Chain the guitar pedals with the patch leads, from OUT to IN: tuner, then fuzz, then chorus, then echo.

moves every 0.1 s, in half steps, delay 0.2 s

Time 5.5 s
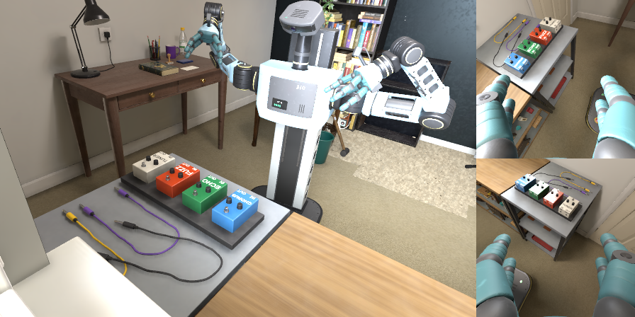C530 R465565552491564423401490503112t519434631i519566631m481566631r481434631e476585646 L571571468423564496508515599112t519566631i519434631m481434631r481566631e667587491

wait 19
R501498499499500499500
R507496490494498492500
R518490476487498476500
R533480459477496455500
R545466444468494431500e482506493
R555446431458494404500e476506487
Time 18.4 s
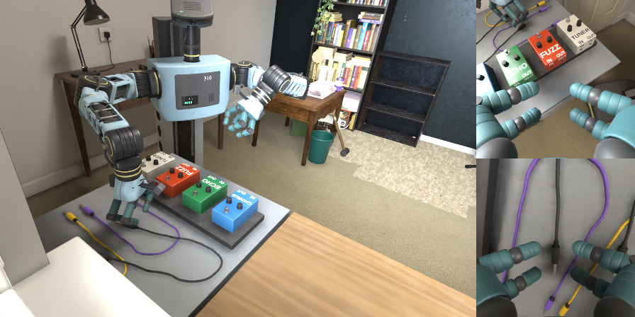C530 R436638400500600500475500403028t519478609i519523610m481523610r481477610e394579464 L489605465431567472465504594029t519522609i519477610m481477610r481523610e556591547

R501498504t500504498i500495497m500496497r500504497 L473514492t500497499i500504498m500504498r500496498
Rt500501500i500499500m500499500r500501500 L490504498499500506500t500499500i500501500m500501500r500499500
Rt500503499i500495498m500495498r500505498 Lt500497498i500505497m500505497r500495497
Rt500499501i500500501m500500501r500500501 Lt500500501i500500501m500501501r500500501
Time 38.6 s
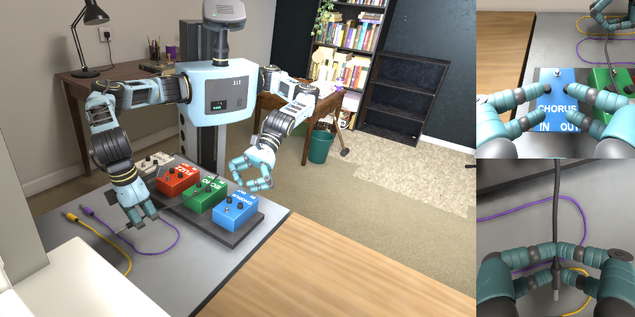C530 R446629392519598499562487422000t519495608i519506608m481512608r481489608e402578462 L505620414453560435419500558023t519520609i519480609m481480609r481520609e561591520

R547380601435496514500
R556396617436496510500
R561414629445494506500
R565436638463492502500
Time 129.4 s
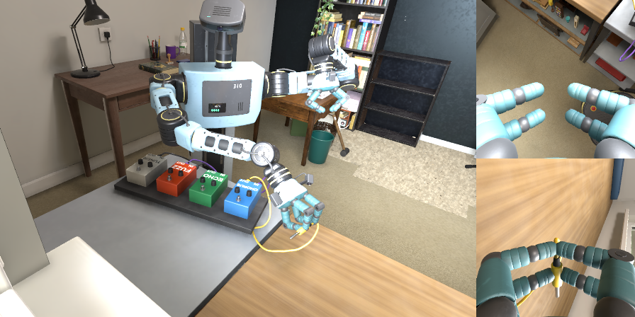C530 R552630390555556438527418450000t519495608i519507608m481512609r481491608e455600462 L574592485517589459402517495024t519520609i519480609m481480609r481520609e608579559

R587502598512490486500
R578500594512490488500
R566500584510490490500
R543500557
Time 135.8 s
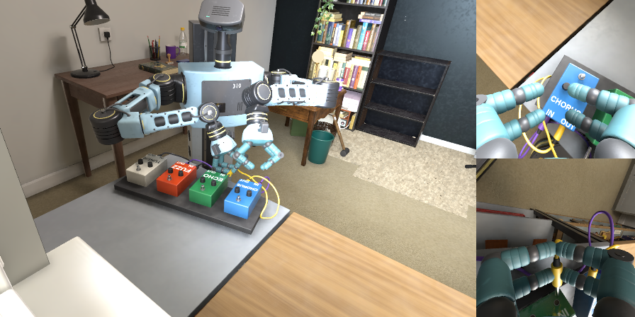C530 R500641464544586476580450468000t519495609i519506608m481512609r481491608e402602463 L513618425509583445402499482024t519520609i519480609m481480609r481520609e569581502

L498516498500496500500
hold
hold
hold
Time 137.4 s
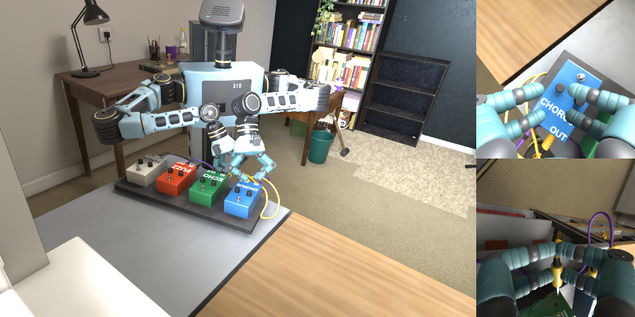C530 R501641464544587476580450468000t519495609i519506608m481512609r481491608e402602463 L511623424512584447402500478024t519520609i519480609m481480609r481520609e566583500

R490498477502500500500 L501536504
R487502472e479490508 L500536502
R486502466e483492509 L500526502
R485500460e481494509
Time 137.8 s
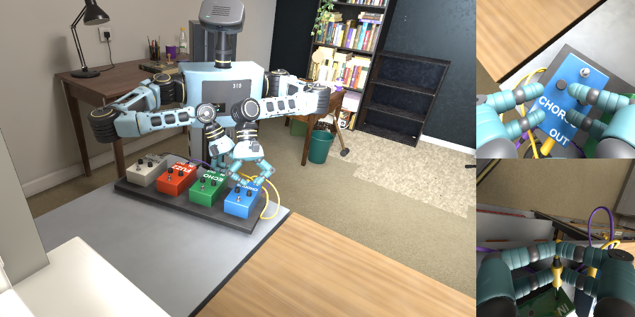C530 R499640461545587479580451467000t519495609i519506608m481512609r481491608e399602464 L511629425512584448402500478024t519520609i519480609m481480609r481519609e566585500

R484502454e479496510 Lm500500502r500501502
R481504449 Lm500499503r500502503
R484502456 Lr500502504
R490504465r500519482 Lm500497504r500503504
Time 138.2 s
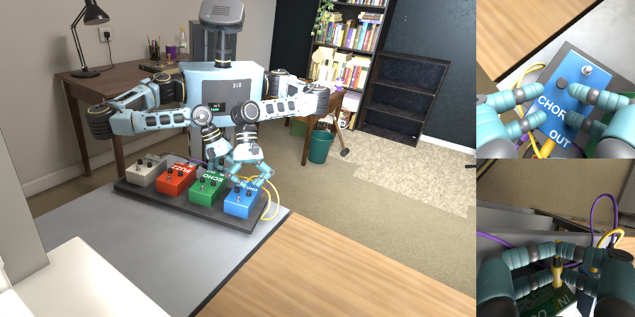C530 R497640456545587479581450467000t519495609i519506608m481512609r481491608e396601465 L511630425512585448402500478024t519520609i519480609m481482606r481518606e565586500

Lm500496505r500503505
Lm500495505
Lr500503505
Lm500494505
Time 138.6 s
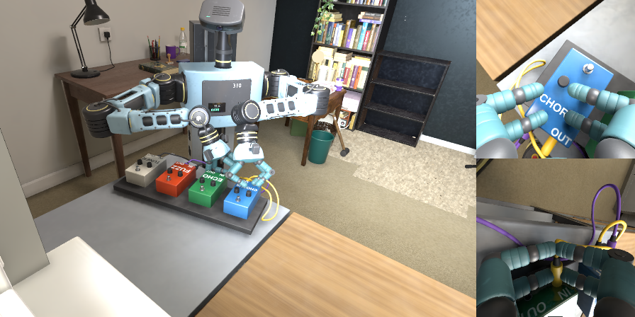C530 R496640454545587478581450468000t519495609i519506608m481512609r481491608e395600466 L511629426511585448403499478024t519520609i519480609m481483607r481518607e565586500

R497504480 Lm500493505r500504505
R498504488
R502502498 L501514496m500492505r500505505
R504500501 L501508496m500492506r500505506
R505500503 L501502496m500491506r500506506
L504500497m500491506
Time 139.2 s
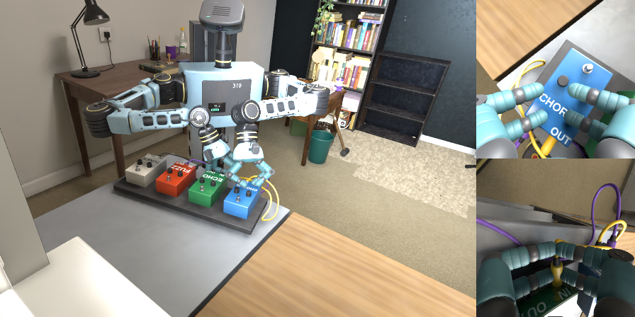C530 R496640454545587478580450467000t519495609i519506608m481512609r481491608e395600466 L511629426511585448402500478024t519520609i519480609m481483608r481518608e565586500

L504502497r500507505
Lm500493504r500507504
hold
Lm500495503
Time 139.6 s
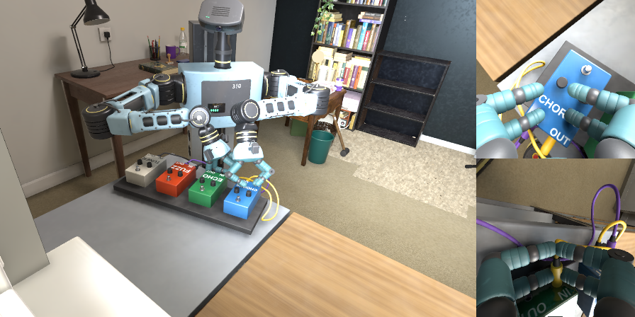C530 R496640454545587478580450467000t519495609i519506608m481512609r481491608e396600465 L511629425512585448402500478024t519520609i519480609m481478611r481520611e566585500

Lm500496502
Lr500505502
R502500500t500507491i500488488m500484486r500513488 Lm500497502
Rt500496498i500501497m500496496r500501497 Lm500498501r500504502
R502498500t500487500i500512501m500506500r500491501
R498494500t500487501i500514502m500508500r500490501 Lm500499501r500503501
R487474508t500489502i500513503m500508501r500491502 Lr500502501
R473448511t500496500i500506501m500504500r500495501
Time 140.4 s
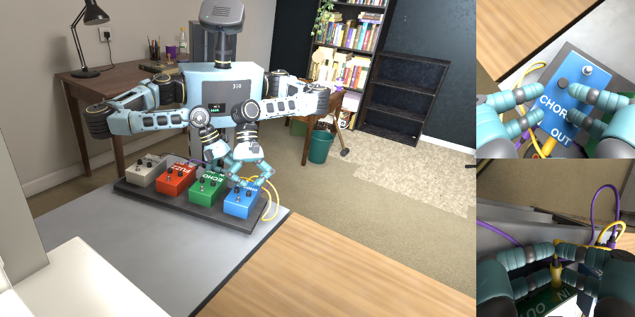C530 R496640454545587479580450467009t519486608i519512607m481515608r481486608e396600466 L511629425512585448402500478024t519520609i519480609m481478611r481521610e566585500

R453416500m500501500r500499500 Lm500500501r500501501
R435392487t500501500 L500502502498502500500t500495500i500505500m500505500r500496500
R413380489i500499500r500501500 L499492508492512499500m500506499r500494499
R397376504t500495501i500505501m500506501r500495501 L499482516486522499500t500495500i500505500m500506499
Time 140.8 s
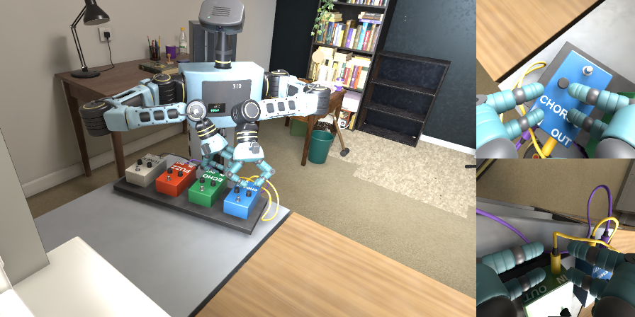C530 R491632454545587479580450467024t519480609i519520609m481520609r481480609e390596468 L511629425512585448402500478024t519520609i519480609m481478610r481522610e566585500

R391378529t500492503i500508503m500508503r500492503 L500478533479530498500t500495500i500505500m500506499r500494499
R394386553m500507503 L500480547475534498500t500495500i500505500m500506500r500495500
R407400561t500496502 L500488555476536500500t500495500i500505500m500505500r500495500
R425418556i500502501r500498501 L500496555478534500500t500495500i500505500m500505500r500495500e562498538
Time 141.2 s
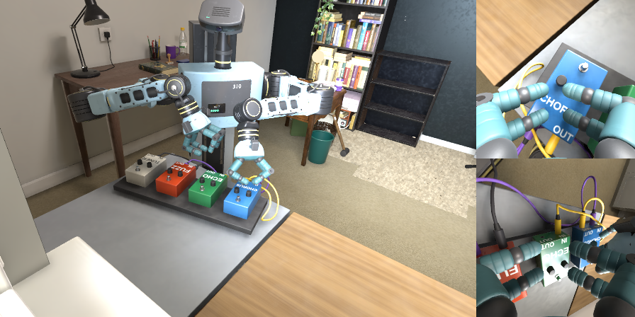C530 R476613455545587478580450467035t519474611i519525611m481525611r481475611e378590479 L511627428506580441401500489011t519513609i519486609m481486609r481515609e573585503

R452444539 L499512541486526500500t500495500i500505500m500505500r500495500e546506528
L498528525t500495500i500505500m500505500r500495500
R490488510 L500538510i500505500m500505500r500495500
L500542502t500499499i500502499m500502499r500498499
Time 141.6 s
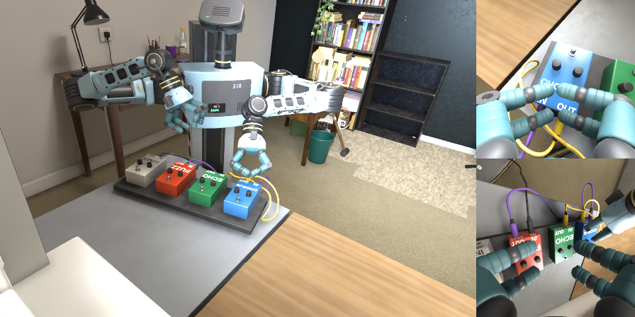C530 R464600463545586478580450467040t519472612i519528612m481528612r481472612e372587487 L511626435496573432400500506000t519507609i519492609m481492609r481509609e581585508

L496530489t500498498i500503497m500503498r500497498
L493516475t500497498i500504497
L489506461
L489502449i500503498
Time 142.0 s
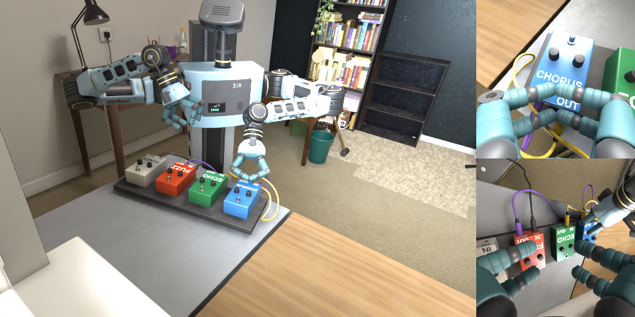C530 R464600463545587479580450467040t519472612i519528612m481528612r481472612e372587487 L510632435494573432400500508000t519506609i519493609m481494609r481506608e580588508

L485502440t500498499r500500502
L485500436t500499499r500501503
L483500436i500502498m500503498
L483500436m500503498r500503504
